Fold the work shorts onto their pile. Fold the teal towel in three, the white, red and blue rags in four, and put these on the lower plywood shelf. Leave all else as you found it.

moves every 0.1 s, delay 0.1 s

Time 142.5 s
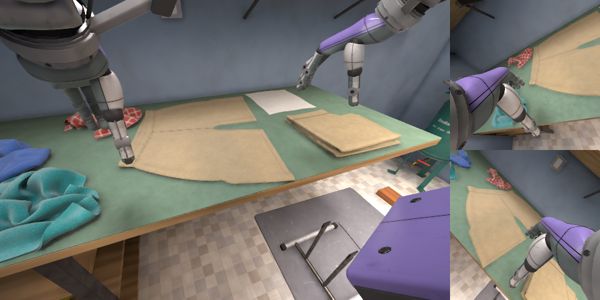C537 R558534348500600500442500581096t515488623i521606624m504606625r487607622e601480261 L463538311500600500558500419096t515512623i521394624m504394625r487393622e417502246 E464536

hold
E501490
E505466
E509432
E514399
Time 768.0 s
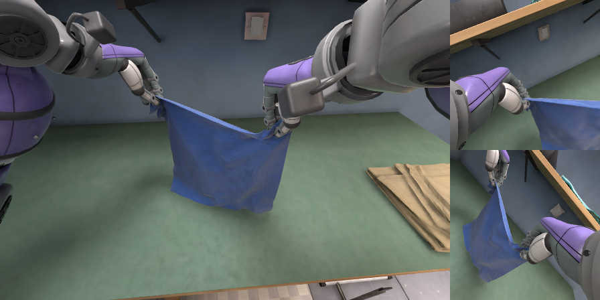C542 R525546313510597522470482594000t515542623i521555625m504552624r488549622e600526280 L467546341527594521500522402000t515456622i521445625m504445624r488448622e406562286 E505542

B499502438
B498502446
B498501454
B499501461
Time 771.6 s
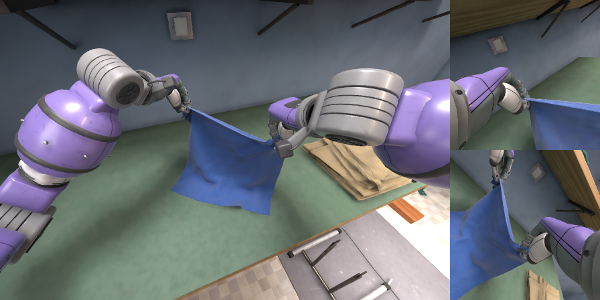C542 R537570337515593532469474591000t515542623i521555625m504552624r488549622e607542273 L478566365532590531501532405000t515456622i521445625m504445624r488448622e416574286 E505542

R509521519504500498500 L509521520504500498500
R509521519504500498500 L509521520504500498500
R510522520504500498500 L509522521504499498500
R510521520504500498500 L509521521505499498500
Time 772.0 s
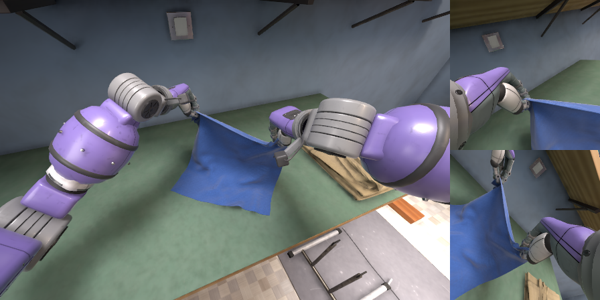C542 R541579346518591537468470590000t515542623i521555625m504552624r488549622e608548272 L482575374534587536503537407000t515457622i521445625m504445624r488448622e421579286 E505542

R510520520505500498500 L510521520505500498500
R509520520505500499500e498508499 L510520520504500498500
R509521520504500499500 L509521521504500498500
R509520520504500498500 L509520521505500498500
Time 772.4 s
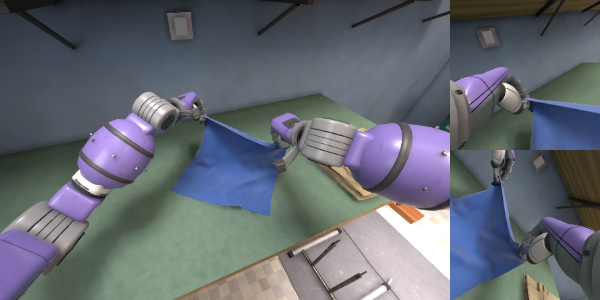C542 R544587353520589542468465588000t515542623i521555625m504552624r488549622e607551271 L486583382536584540504542409000t515457622i521445625m504445624r488448622e426582286 E505542

R509520519504500498500 L509520519505500498500
R509519519505500498500 L509519519504500498500
R509518518505500498500 L508518519504500498500
R508517518504500498500 L508517519504500498500
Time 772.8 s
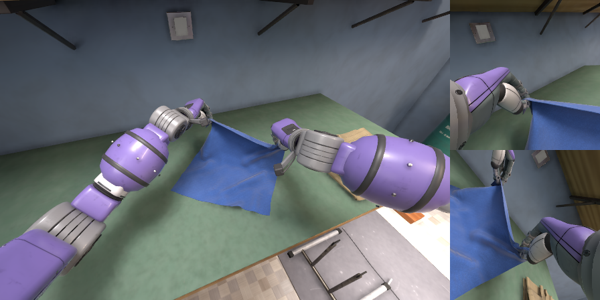C542 R549595362523585547466461586000t515542623i521555625m504552624r488549622e606556271 L490591391539580545505547412000t515457622i521445625m504445624r488448622e432584286 E505542

R508515517504500499500 L508515518504499498500
R508513517504500499500 L508514517504499498500
R508511517504500498500 L508512517504500498500
R507509517504500498500e494504504 L507511517504500498500
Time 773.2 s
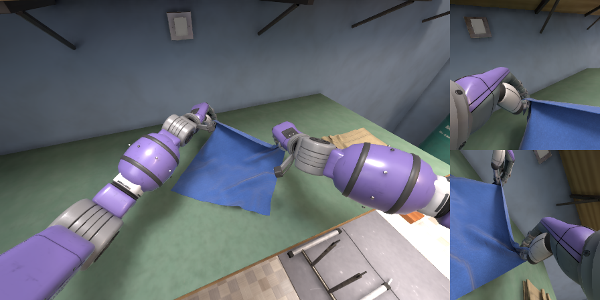C542 R552602371525581553465457583000t515542623i521555625m504552624r488549622e602561273 L495598400541576550507553415000t515457622i521445625m504445624r488448622e442584289 E505542

R508508516504500498500e494503504 L507509517504500498500
R508507515504500498500e494505504 L507509516504500498500
R507507515504500498500e493506503 L507507516504500498500
R507506515504500499500 L507507516504500499500
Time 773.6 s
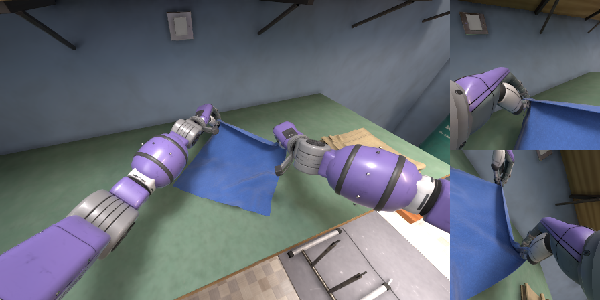C542 R555605377527578556464454581000t515542623i521555625m504552624r488549622e600562274 L498602406543572554508557418000t515457622i521445625m504445624r488448622e447582292 E505542

R507504515504500499500 L507505516504500499500
R507505514503500498500 L506507514503499499500
R504502509 L504503509502499499500
hold
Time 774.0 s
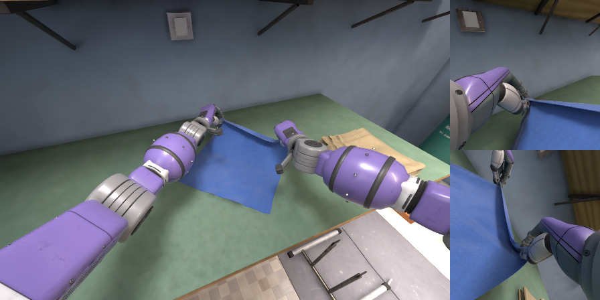C542 R558607383529575560463451579000t515542623i521555625m504552624r488549622e597565276 L501604413545568558509561421000t515457622i521445625m504445624r488448622e457575297 E505542

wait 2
R501500500
hold
R501500500
hold
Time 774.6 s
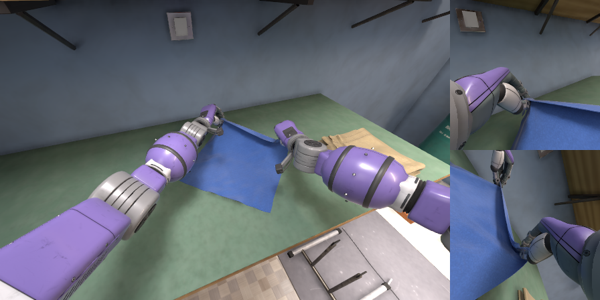C542 R559607383529574560463451579000t515542623i521555625m504552624r488549622e597565276 L501604413544568558509561421000t515457622i521445625m504445624r488448622e458575297 E505542

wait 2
R499495497499500501500 L498497495498500500500
R496491493498500502500 L495494489497500501500
R495490490497500502500 L493494486497500502500
R494492489496499501500 L493495486496500502500
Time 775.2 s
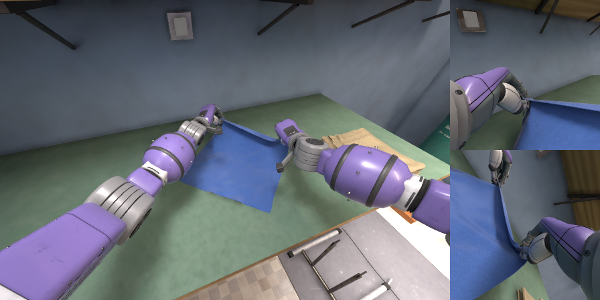C542 R558605382528576559464451579000t515542623i521555625m504552624r488549622e598563275 L500603411544570556509559420000t515457622i521445625m504445624r488448622e454578295 E505542

R495492489495499502500 L494495486496500502500
R494493489495500502500 L494496485496500502500e481508493
R494494488496500502500 L493497484495499502500e481507493
R493496487496499502500 L492498483495499502500
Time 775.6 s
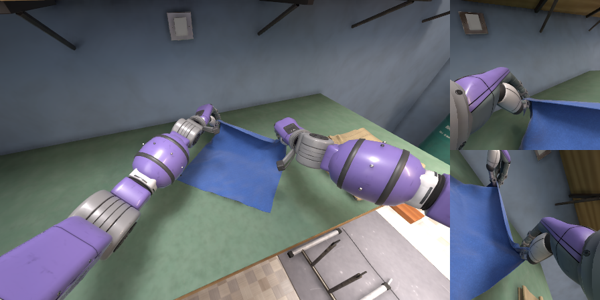C542 R555601376525580554465456582000t515542623i521555625m504552624r488549622e601559274 L496601403541575552508554416000t515456622i521445625m504445624r488448622e444584290 E505542

R493499485496499502500e505493498 L492499482496500501500
R492502483496500502500 L491502481496500501500
R492504482496500502500 L491505481496500501500
R492507481496500501500 L491507480496500502500
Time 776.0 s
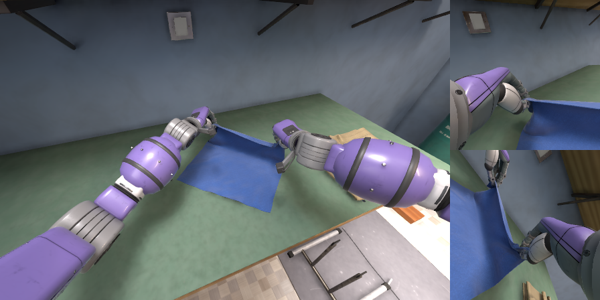C542 R552601370522584550465459584000t515542623i521555625m504552624r488549622e603558273 L493601396539578548507549413000t515456622i521445625m504445624r488448622e439586287 E505542

R491509480496500501500 L491509480497501502500
R491510480496500502500 L491510479497501501500
R492510481496500502500 L491511479496500501500
R492511481497500501500 L491511479496500502500
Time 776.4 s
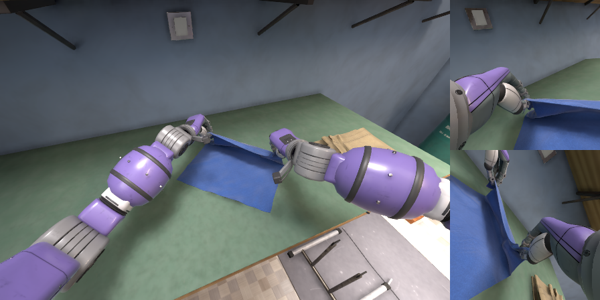C542 R548605362520587545466463586000t515542623i521555625m504552624r488549622e604560271 L489605387537582544506545411000t515456622i521445625m504445624r488448622e433590281 E505542

R492512481497500501500 L491511481497500502500
R492512482497500501500e501504497 L491512481498500501500
R493512483498500501500e501503497 L492512482498500501500
R493511485498500501500 L493511483498500500500
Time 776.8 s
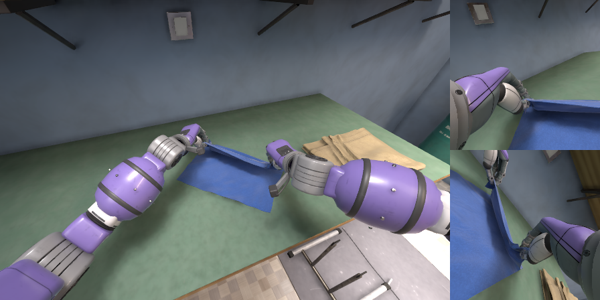C542 R544610353518589541467466588000t515542623i521555625m504552624r488549622e605562269 L484610378535585540505541409000t515456622i521445625m504445624r488448622e427593273 E505542

R493511485 L493510484498500500500
R493510486498500501500 L493510484498500501500
R494509486 L493509485498500501500
R494507487499500500500 L493508485
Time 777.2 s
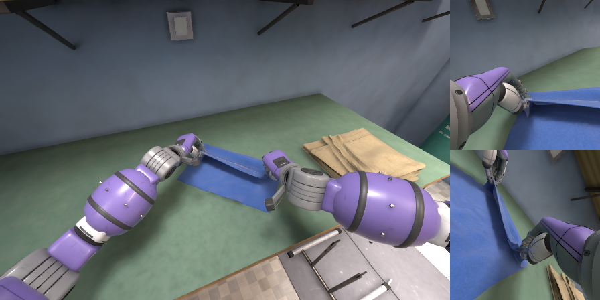C542 R541614347517590539467468589000t515542623i521555625m504552624r488549622e605564267 L482614371535586538505539408000t515456622i521445625m504445624r488448622e424595269 E505542

R494507487499500500500 L494507486
R494506487 L494506486499500500500
R495506487499500500500 L494505487e488499491
R495504489 L494504488499501501500e489498492
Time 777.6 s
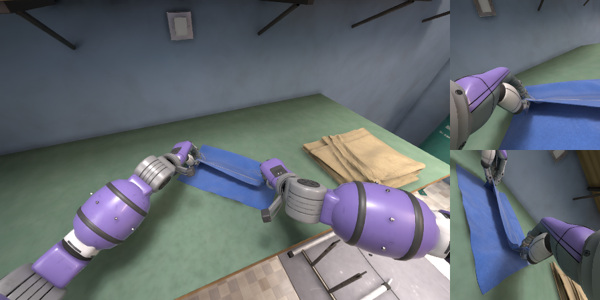C542 R539617341517591538467469589000t515543623i521555625m504552624r488549622e605567266 L479617365534586537505538408000t515456622i521445625m504445624r488448622e420596264 E505542

R497503494 L496502493e494499495
Le499500498
hold
hold
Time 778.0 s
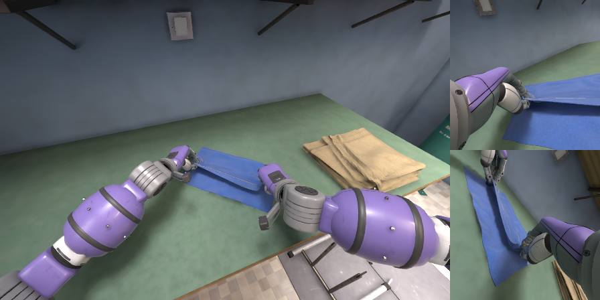C542 R537619338517591538467469589000t515542623i521555625m504552624r488549622e604568265 L477618362534587536504537407000t515456622i521445625m504445624r488448622e417596261 E505542

L500500500
hold
R500500499
R499500499
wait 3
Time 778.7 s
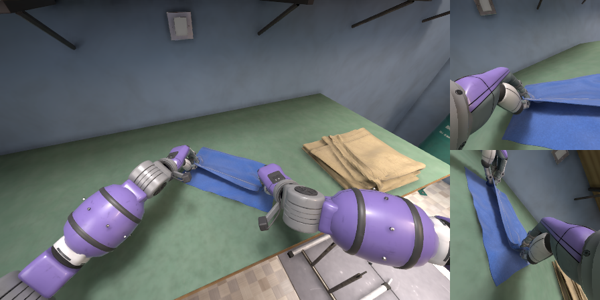C542 R537619338517591538467469589000t515543623i521555625m504552624r488549622e604568265 L477619362534587536504537407000t515456622i521445625m504445624r488448622e417596261 E505542

R500500498 L499501497
R499501496 L498501495
R498501495 L496501493500499500500
R498501494 L496501492
R498501493 L496501490
